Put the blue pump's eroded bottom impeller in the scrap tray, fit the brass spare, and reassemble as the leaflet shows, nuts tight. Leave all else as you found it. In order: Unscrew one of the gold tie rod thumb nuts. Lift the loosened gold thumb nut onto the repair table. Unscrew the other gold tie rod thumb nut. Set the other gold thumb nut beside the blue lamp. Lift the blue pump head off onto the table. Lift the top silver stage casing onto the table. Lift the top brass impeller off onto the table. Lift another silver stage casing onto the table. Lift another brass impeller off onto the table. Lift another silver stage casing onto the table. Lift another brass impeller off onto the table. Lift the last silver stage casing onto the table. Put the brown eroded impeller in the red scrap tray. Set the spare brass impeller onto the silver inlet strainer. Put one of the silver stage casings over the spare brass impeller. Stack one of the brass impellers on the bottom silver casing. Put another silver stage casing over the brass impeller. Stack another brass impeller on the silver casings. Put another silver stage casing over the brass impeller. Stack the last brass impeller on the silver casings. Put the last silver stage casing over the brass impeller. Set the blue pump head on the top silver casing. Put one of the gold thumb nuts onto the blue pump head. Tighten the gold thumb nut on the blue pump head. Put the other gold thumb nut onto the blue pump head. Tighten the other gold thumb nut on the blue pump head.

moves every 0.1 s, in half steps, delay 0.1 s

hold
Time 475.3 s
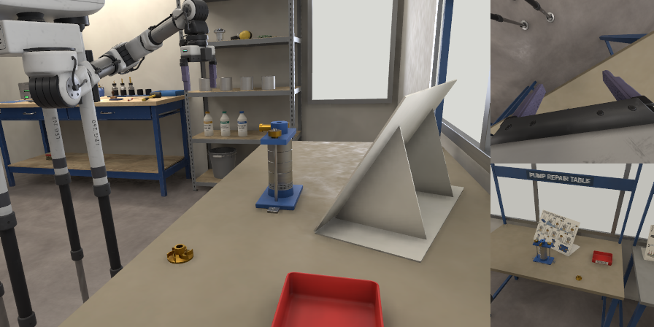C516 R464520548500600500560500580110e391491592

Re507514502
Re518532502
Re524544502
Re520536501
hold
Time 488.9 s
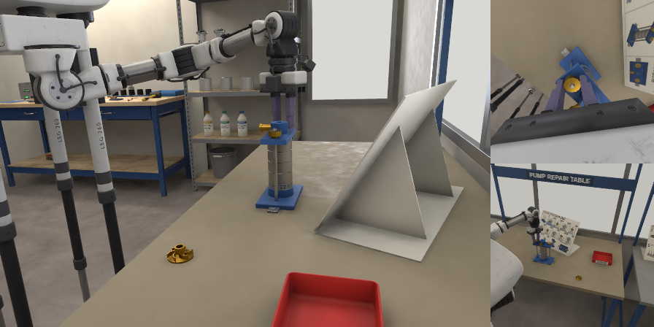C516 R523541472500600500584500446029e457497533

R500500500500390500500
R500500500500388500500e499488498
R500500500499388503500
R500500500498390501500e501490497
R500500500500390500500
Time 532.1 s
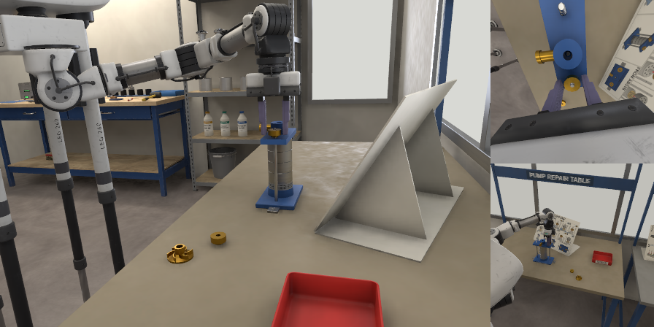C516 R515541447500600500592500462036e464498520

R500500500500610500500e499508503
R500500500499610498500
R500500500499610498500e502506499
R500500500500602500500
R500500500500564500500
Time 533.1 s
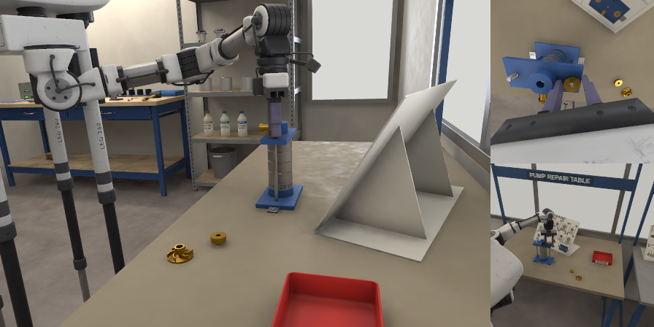C516 R515541447500600500506500400033e464501520

hold
hold
hold
R500500500500492500500
R500500500500454500500e497492503
R500500500500412500500
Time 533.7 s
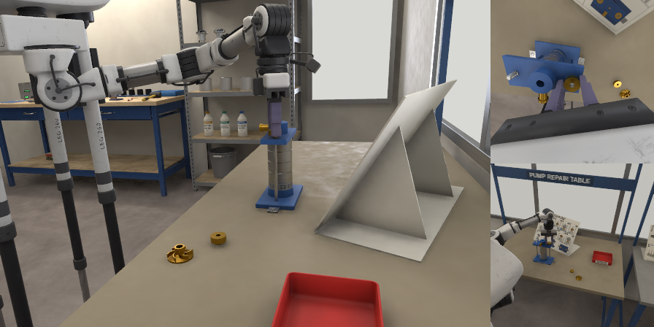C516 R515541447500600500521500402029e464500520

R500498500500394500500e497490503
R500498500500390500500
R500498500500390500500e498490501
R500498500500390500500
R500498500498390501500e498488501
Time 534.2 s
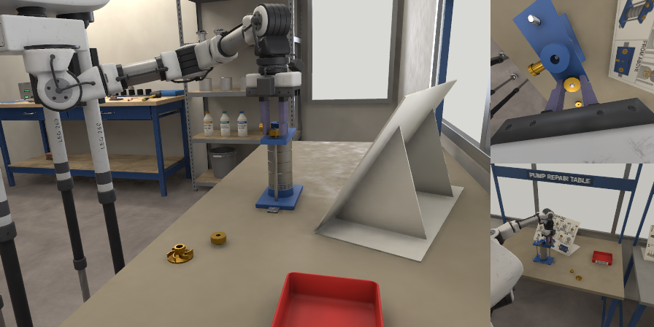C516 R515541447500600500594500467029e464498520

R500498500498390501500
R500498500499390503500e499488498
R500498500501388502500
R500498500501388502500e499484496
R500498500500390500500
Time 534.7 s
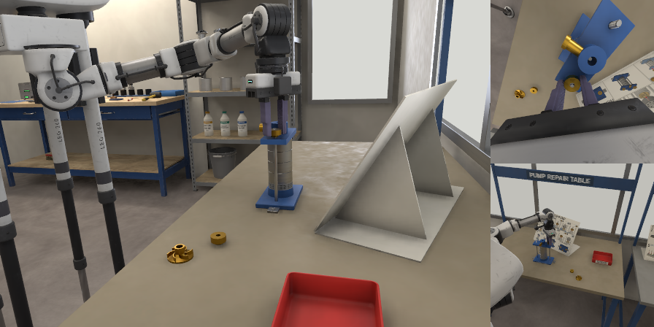C516 R515541447500600500576500565029e463494520

R500498500498390501500e497484499
R500498500498390501500
R499498498498390501500e497484499
R499498498498390501500
R499498498498390501500e496484500
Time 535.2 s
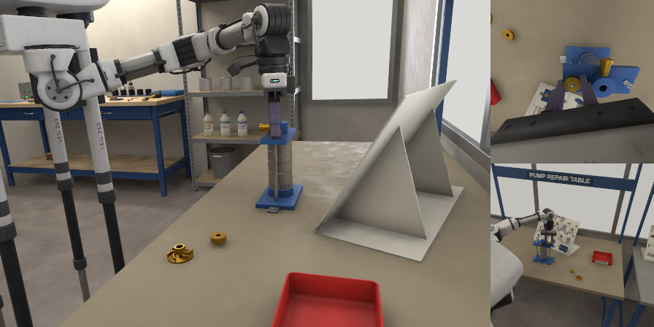C516 R515541447500600501482499598029e462490520

R499498498498390501500
R499498498498390501500e496482500
R499498498498390501500
R499498498498388501500e495480498
R499498498498388501500
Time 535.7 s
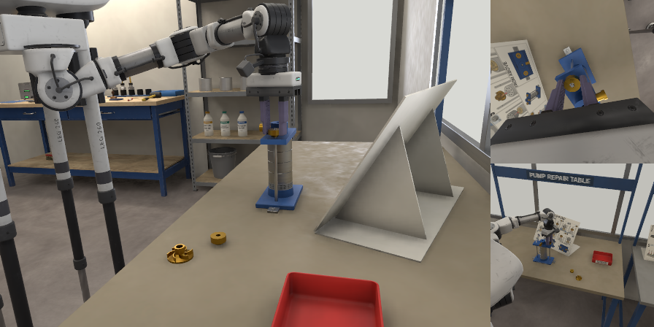C516 R515540447500600501406500533029e461486519

R499498498498390501500e494478496
R499498498498398501500
R499498498498436501500
R499498498500478500500
hold
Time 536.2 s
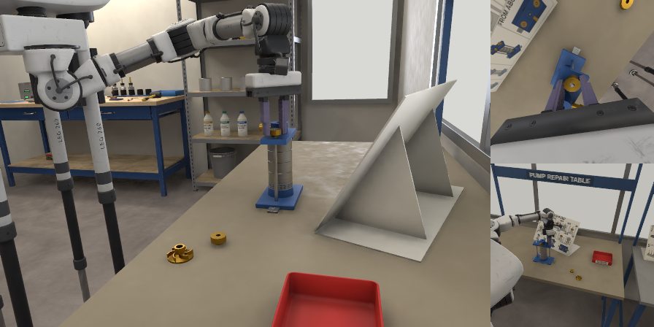C516 R515540447500600500407500464029e460482519

hold
R499498498500500500510
R499498498500500500507
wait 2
R499500498500502500500
hold
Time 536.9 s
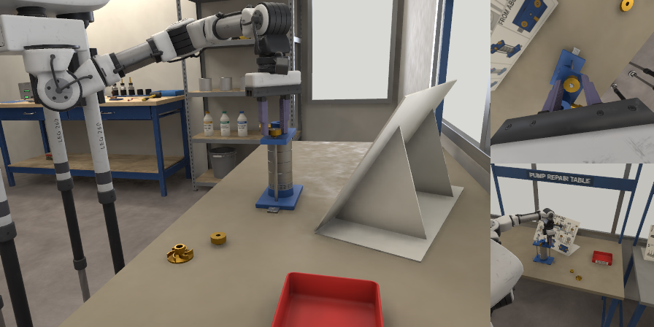C516 R515540447500600500407500464036e460482519

R501500502500508500500
R501500502500546500500e501504502
R500500500500588500500
R500500500500606500500
R501500502500610500500e506522504
